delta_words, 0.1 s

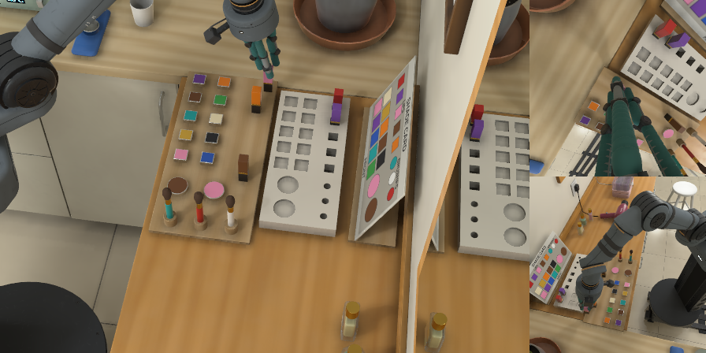R 22 1372 1253, 21 98 7, 91 -17 -39, 23. Base. Camera 1477, 1 82 58, 100 -1 0

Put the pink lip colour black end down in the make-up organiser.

R right 28 up 9 near 36 tipaway 1 tipright 1 close 6 B500500500
